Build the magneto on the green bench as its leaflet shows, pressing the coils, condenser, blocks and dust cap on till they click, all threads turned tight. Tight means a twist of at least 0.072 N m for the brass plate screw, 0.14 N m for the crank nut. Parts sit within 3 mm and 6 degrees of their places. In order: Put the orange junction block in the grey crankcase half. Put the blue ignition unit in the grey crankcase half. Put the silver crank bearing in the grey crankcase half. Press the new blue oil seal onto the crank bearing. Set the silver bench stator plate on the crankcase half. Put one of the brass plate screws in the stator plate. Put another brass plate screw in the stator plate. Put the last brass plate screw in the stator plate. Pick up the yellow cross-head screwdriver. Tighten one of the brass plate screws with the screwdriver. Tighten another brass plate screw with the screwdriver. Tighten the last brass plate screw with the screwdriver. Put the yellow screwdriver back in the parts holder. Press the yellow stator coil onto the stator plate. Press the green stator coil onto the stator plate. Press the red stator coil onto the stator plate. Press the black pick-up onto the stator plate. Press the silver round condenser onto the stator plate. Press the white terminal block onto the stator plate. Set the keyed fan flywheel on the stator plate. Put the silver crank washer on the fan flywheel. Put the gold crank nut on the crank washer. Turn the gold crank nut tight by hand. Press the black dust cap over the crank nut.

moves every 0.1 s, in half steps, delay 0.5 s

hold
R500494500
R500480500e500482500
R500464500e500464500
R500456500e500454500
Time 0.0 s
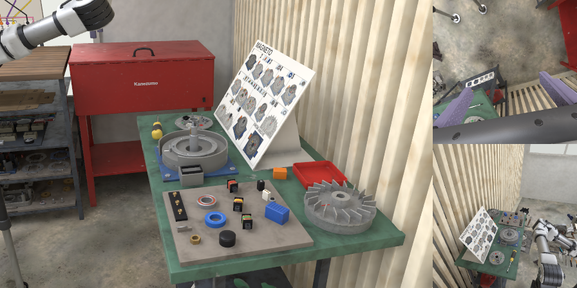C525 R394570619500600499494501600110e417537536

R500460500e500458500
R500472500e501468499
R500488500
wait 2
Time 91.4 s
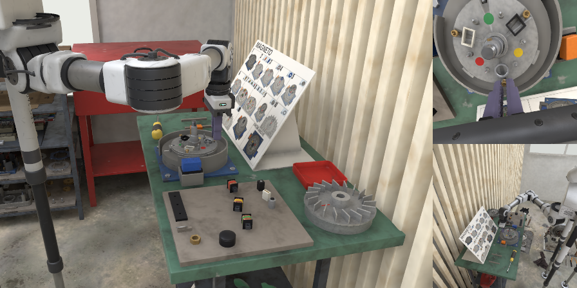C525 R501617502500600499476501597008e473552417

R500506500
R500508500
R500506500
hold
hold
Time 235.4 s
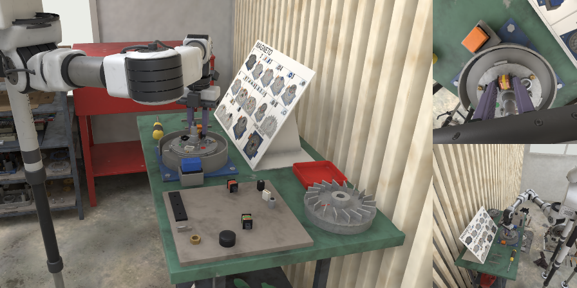C525 R488614507500600499596500472028e473549418

R514430476500514500500
R529446449500526500500
R543470422500534500500
R549492406500538500500
R549504403500538500500
R545512404500538500500
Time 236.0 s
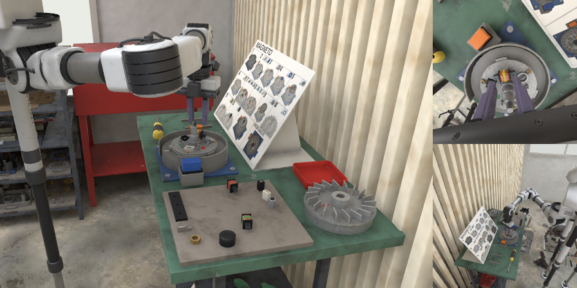C525 R489603506500600499595500469028e471542417

R542516404500538500500
R539518401499538501500
R537520401499538501500e456516464
R531524401499538499500
R528528401499538499500
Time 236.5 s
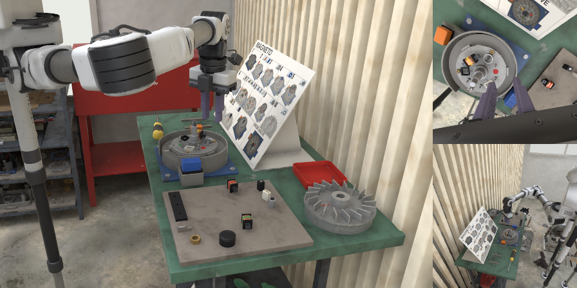C525 R500598485500600500581500441028e458541403

R524530399499538499500
R520532400500540500500
R517532400500538500500
R514536400500538500500
R511540406499538499500
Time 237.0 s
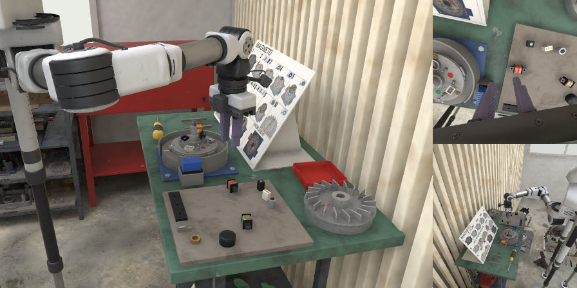C525 R510604459500600500556500417028e446545394

R509542413499536499500
R505540435499528499500
R505534458500518500500
R501520480500510500500
hold
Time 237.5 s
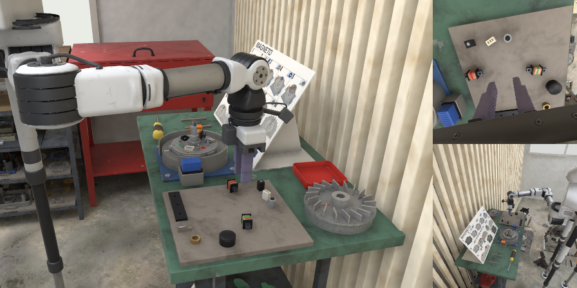C525 R515613433499600500524500403028e436550388

R500500500
hold
hold
hold
R501514501
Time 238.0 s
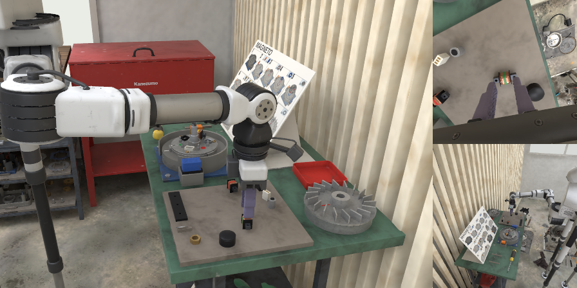C525 R516621421500600500505500400028e433553386

R501526501
R501528501
R500518500
R499508501
hold
R500502500
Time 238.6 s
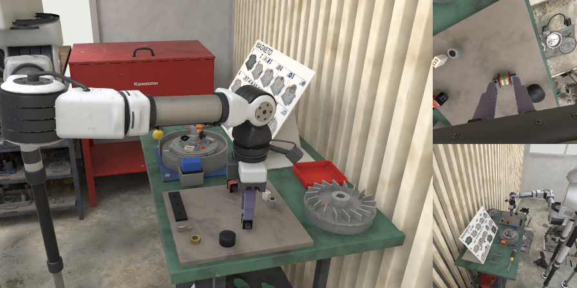C525 R516623421500600500505500400028e434554386

R500502500499500501472
hold
R500502500500500500500
hold
hold
hold
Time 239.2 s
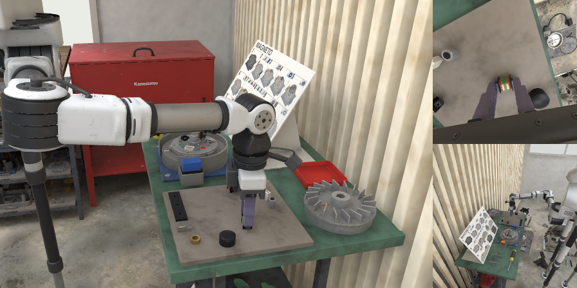C525 R516626421500600500505500400028e434555386

hold
hold
R500488500
R499472501
R487452515500498500500e493484498
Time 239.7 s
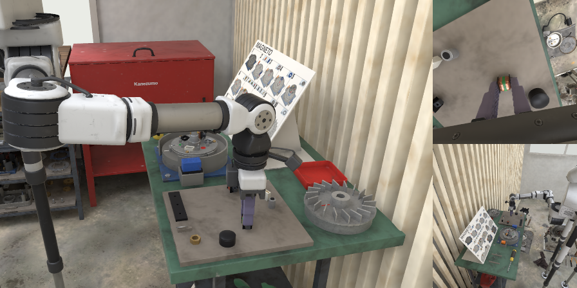C525 R516626421500600500505500400021e434555386

R473440533500496500500e486476497
R455444555500494500500
R443454571500494500500
R437464580500494500500
R439470584501494501500
R441478587501494501500
R443482591501494501500
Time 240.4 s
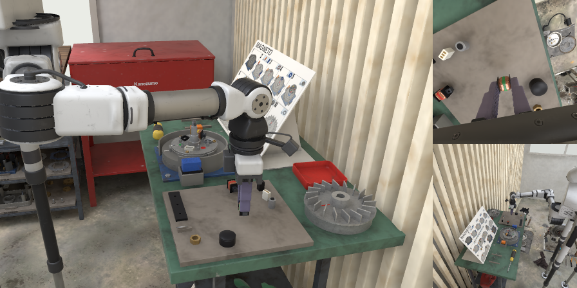C525 R512615426500600499507499400021e431550385

R447486596501494501500
R451488597501494501500
R456490597501494501500
R459494600500494500500
R463496602500494500500e573492541
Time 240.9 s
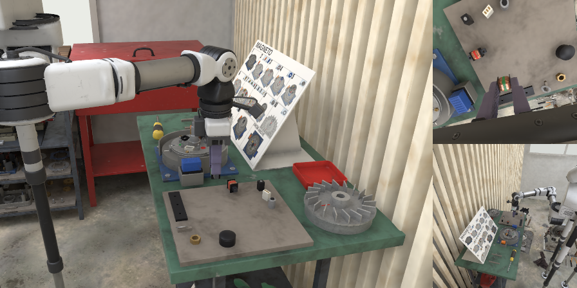C525 R496607447500600499513499401021e431544386

R468500603501494501500
R471506601501494501500
R475512594500494500500
R482516571500494500500
R487520548
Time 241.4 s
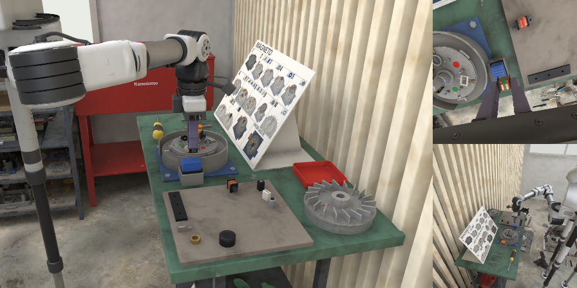C525 R484605472500600499518499402021e445540394

R493514522
hold
hold
R503510500
R504520502
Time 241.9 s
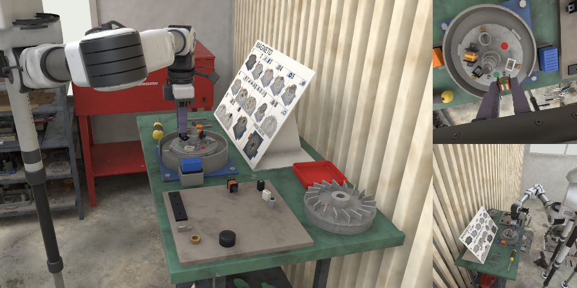C525 R477607495500600499523499403021e462539408

R501520501
R500512500
R500508500
R500508500
R500510500
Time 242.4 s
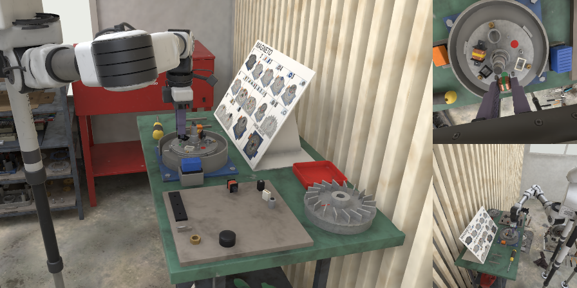C525 R477611497499600499523499403021e464540409

R500510500
R501510501
R501508501
hold
hold
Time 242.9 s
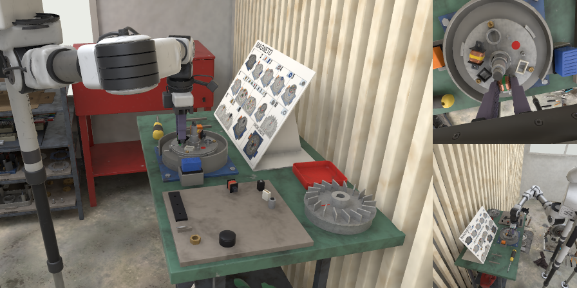C525 R477614497499600499523499403021e464542409

R501512499
R501516499
R501524499
R501530499
hold
hold
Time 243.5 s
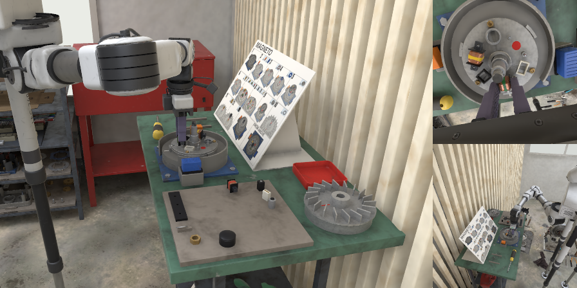C525 R477615497500600499523499403021e464542409

R503520500
R503512500
R503506500
R503500500
R503498500
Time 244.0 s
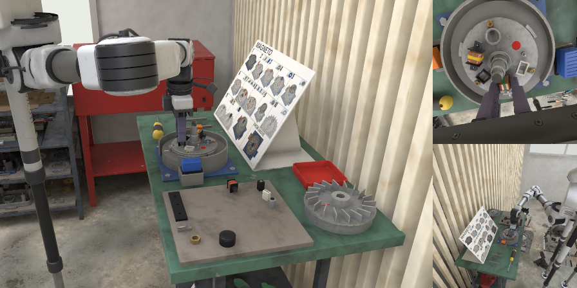C525 R477615497500600499523499403021e464542409

R503496500
hold
hold
R503496500500500500510
R503496500500500500507
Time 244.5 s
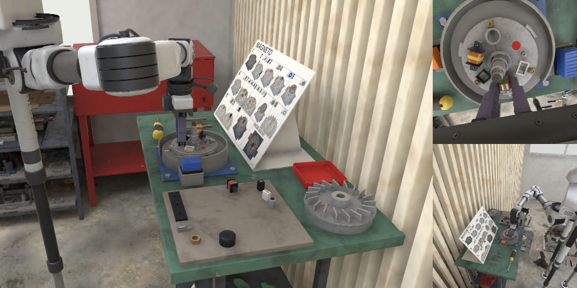C525 R477615497500600499523499403021e464542409

hold
hold
hold
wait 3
R500490500
R500476497
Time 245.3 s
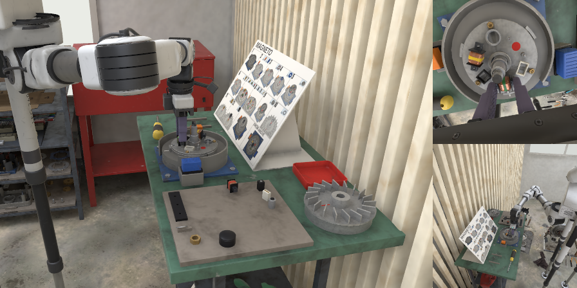C525 R477614497500600499523499403028e464542409

R507456478500498500500
R515448454
R527464426500498500500e438502445
R539490407500496500500
R551512402
R559524408500496500500
R567534419
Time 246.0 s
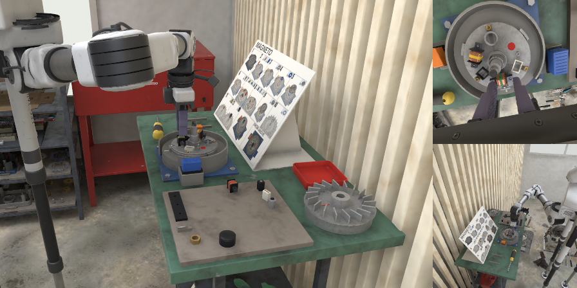C525 R479606492500600499524499403028e459538405

R574540427499496499500
R578544437499496499500
R576544446
R560542461499498499500
R541536476
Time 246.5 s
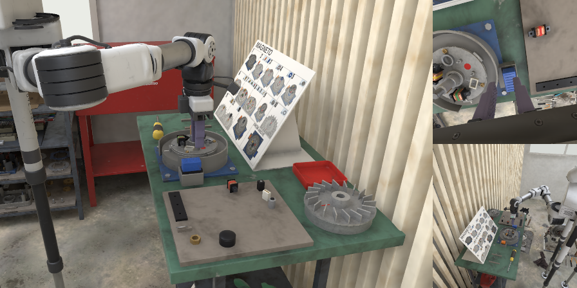C525 R493609469499600500527500404028e445544393

R520520489500498500500
hold
hold
R501500501499500499500
hold
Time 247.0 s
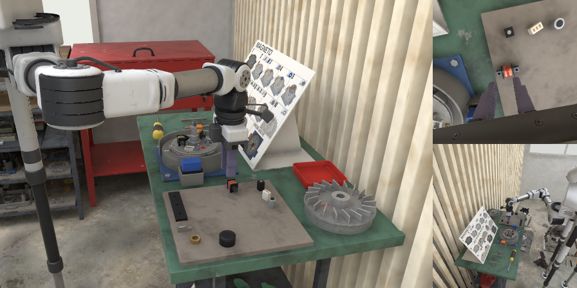C525 R509620457499600500530500404028e446551393

R500500500
R500502500
R500514500
R500526503
R499526501
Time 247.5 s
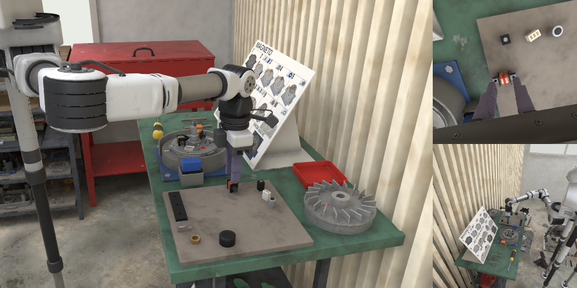C525 R510621456500600499530500405028e447551393

R500518500
hold
hold
R500502500500500500472
hold
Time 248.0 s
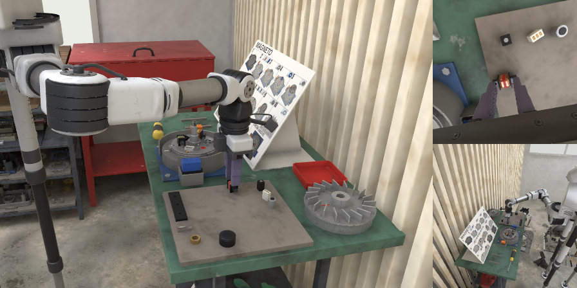C525 R510625457500600499530500405028e448553393

hold
hold
hold
hold
R500488500
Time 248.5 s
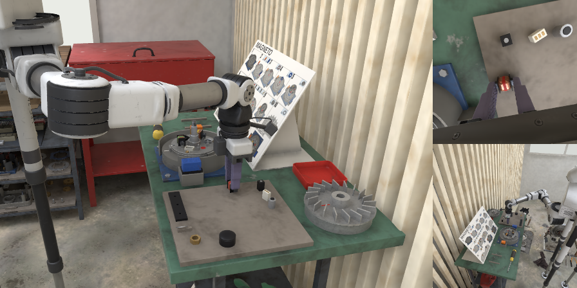C525 R510626456500600499530499405021e448553393

R499474501500502500500
R495462510500512500500
R491460519500522500500
R486464529500530500500
R483468538500534500500
R480472540500538500500
R479474542501538501500
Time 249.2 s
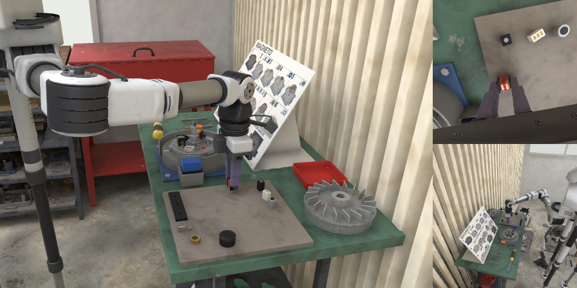C525 R510622457500600499529500404021e447551393

R478478544501538501500e515492511
R477480546500538500500
R477482546500538500500
R477482546500538500500
R478484544500538500500
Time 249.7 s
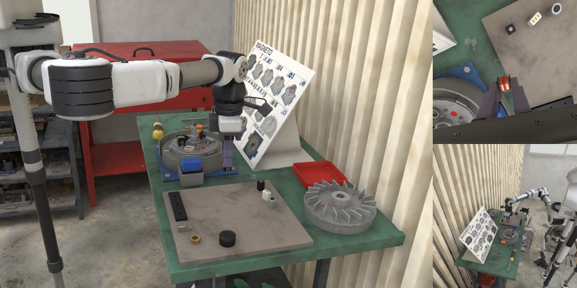C525 R506614465500600499499499400021e450545396

R477486546500538500500
R477488546501538501500
R478492547501536501500
R478498547500536500500
R478502544500534500500
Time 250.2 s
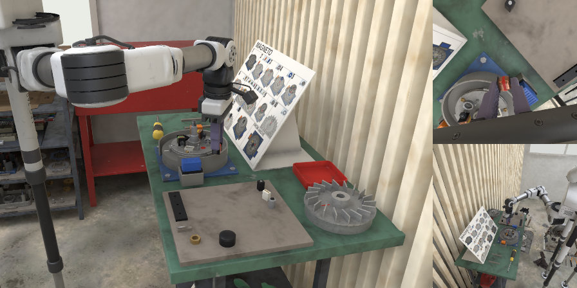C525 R500609477500600499466499406021e455542400

R485508531500528500500
R491514517500520500500
R495512507
hold
hold
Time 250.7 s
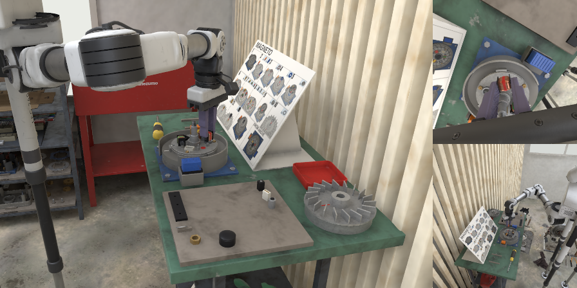C525 R494607489500600499437499423021e461538407

hold
R501510501
R501518501
R501518501
R500512500
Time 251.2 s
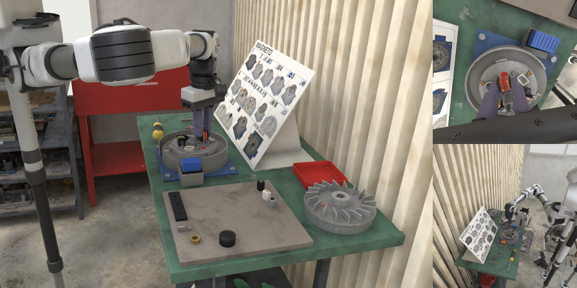C525 R492609492500600499428499431021e462538408

R500510500
R500510500
R500510500
R500510500
R500508500
R500508500
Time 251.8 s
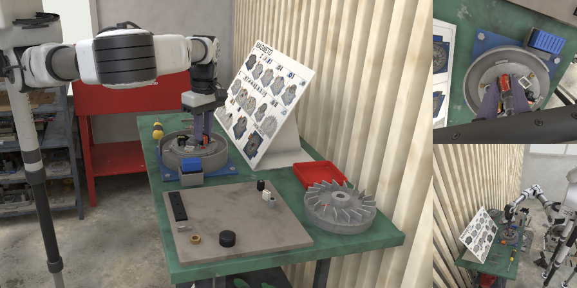C525 R492613492500600499428499431021e463539408

hold
hold
R500512500
R500516500
R500524500
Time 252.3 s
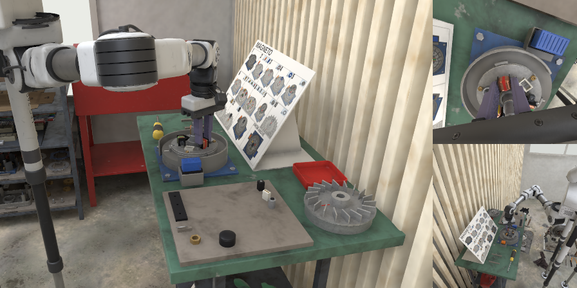C525 R492615492500600499428499431021e464540409

R500530500
hold
hold
R501520499
R501512499
R503506500
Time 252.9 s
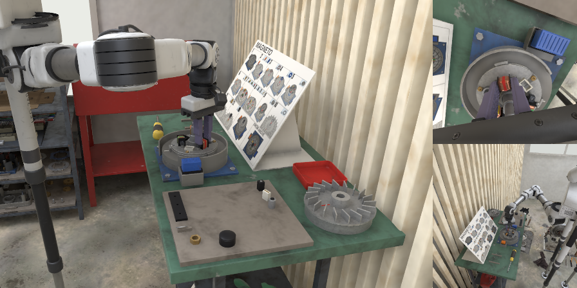C525 R492615492500600499428499431021e464541409

R501502501
R501498501
hold
R503496500
hold
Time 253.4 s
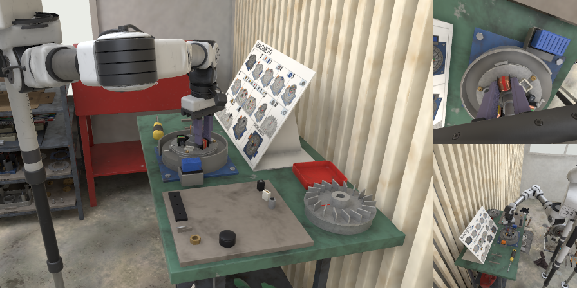C525 R492615492500600499428499431021e464540409

hold
R503496500500502500510
R501496501500502500507
hold
hold
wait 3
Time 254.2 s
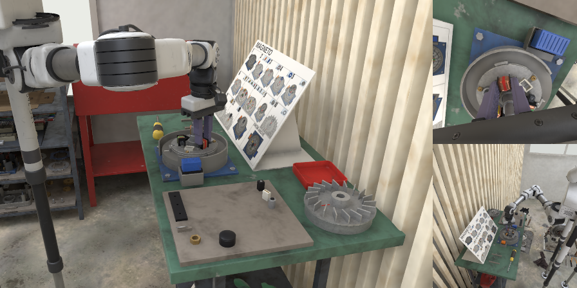C525 R492615492500600499428499431022e464540409

hold
R500490500
R502478496500498500500
R512470486500488500500
R524470475500476500500
R534482466500466500500
R540494458500462500493
